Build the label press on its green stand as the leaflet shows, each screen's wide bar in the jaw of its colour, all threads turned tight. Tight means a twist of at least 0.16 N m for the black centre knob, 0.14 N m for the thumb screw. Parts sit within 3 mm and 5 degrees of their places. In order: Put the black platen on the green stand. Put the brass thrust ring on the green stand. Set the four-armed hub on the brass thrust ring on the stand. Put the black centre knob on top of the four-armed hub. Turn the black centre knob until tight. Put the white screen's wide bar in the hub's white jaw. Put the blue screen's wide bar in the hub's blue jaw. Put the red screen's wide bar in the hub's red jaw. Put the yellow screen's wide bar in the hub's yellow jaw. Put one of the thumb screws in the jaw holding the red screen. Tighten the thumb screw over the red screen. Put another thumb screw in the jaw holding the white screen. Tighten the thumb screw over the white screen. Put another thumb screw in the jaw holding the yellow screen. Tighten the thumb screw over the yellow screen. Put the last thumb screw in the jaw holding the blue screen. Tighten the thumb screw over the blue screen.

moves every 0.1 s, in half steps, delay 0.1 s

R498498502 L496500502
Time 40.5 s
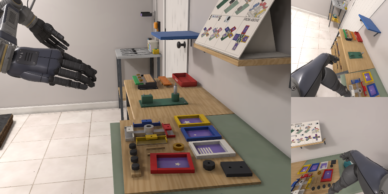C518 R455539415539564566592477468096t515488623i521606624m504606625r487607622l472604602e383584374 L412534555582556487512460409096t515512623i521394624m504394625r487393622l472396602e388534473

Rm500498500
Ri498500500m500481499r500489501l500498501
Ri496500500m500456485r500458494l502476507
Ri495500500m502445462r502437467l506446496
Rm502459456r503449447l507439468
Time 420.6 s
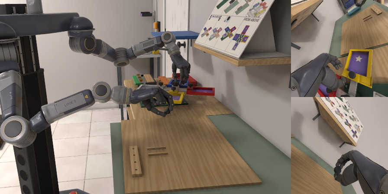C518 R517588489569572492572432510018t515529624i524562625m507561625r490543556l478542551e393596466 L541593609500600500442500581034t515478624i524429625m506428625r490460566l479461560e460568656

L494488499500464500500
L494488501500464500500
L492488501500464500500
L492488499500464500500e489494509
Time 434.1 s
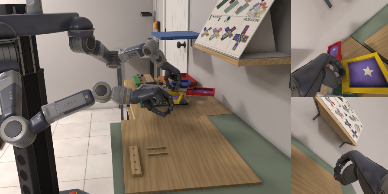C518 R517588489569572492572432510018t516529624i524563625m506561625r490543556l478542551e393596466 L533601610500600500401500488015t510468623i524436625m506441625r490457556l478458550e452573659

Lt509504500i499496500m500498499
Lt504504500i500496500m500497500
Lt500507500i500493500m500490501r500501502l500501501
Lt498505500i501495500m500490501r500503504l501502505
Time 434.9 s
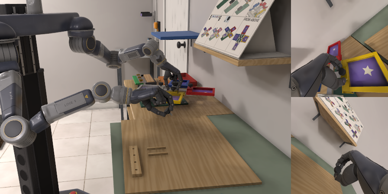C518 R517588489569572492572432510018t515529623i524563625m506561625r490543556l478542551e393596466 L533601610500600500401500488033t516477625i523429625m506429625r490459561l478461557e452573659

Lr500500502l500500502
Lr500500502
Lr500500502l500500501
Lr500500502
L498498496r500500502
L499498492
L501498490t500494500i500505500m500505500r500501501
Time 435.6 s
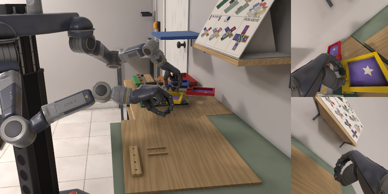C518 R517588489569572492572432510018t515529623i524563625m506561625r490543556l478542551e393596466 L533601610500600500401500488033t515477625i523429625m506429625r490459565l478461560e452573659

hold
Lt500494500i500505500m500505500
Lt500495500i500505500m500505500
Lt500500499i500505500m500505500
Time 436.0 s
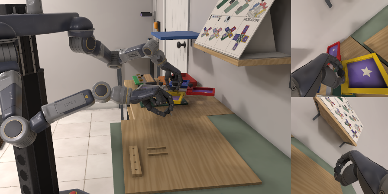C518 R517588489569572492572432510018t515529623i524563625m506561625r490543556l478542551e393596466 L534601609500600500401500488022t515472625i523435625m506435625r490460566l478461560e453573659

Lt500501500i500505500m500501500
Lt500492498i500503499m500503498
Lt502478494i499506498m500507497r500500498l501500498
Lt503469489i498510496m500511495r500500497
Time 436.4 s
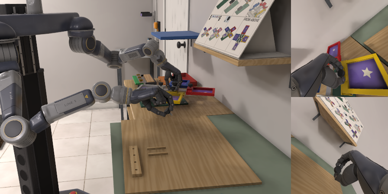C518 R517588489569572492572432510018t515529623i524563625m506561625r490543556l478542551e393596466 L534601609500600500401500488019t515472625i524438626m506437625r490460566l478461560e453573659

Lt502477492i498509497m500509496r500500497l501499497
Li498511496m499511495r500500497
Lt502478492r500500497l501500498
Lt502477492r500500497l500500498
hold
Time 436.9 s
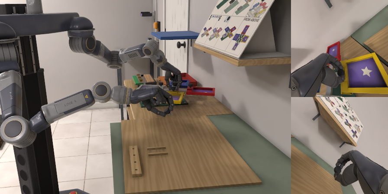C518 R517588489569572492572432510018t515529623i524563625m506561625r490543556l478542551e393596466 L534601609500600500401500488017t516469624i523437625m506437625r490460560l479460555e453573659

Lm500511496r500499497l500500498
Rt499511498i500494499 L496498500500510500500
L496498500500526500500r500499497l500499498
L498498500500538500500
Rt500509498i499496499m500496498 L498498500500542500500e483490512
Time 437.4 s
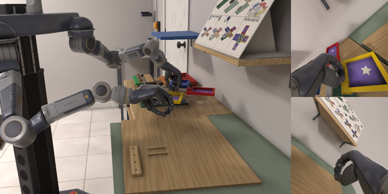C518 R517588489569572492572432510018t514528624i525562625m506561625r490543556l478542551e393596466 L533601609500600500400500500017t517469624i523437625m506438625r490459557l478460553e450572660

Rt501508498i499497499 L498498498500542500500t499474490i499513495m500511495r499499499l500499498
L498498498500542498500t497471488i498515495m500511495
L498498498500532498500t496469487i498516495m500511495r500498499
L498498496500516498500
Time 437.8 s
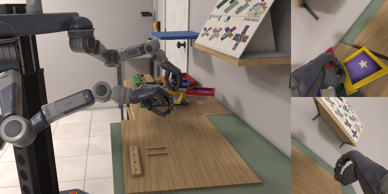C518 R517588490569572492572432510019t514528624i524562626m506562625r490543556l478542551e393596466 L534601609500600500405500530016t521469624i524437625m506440624r490458556l478458551e447571662

Lt493470487i498516494
hold
hold
L498498496500480500500t491473489i498514495m500509496
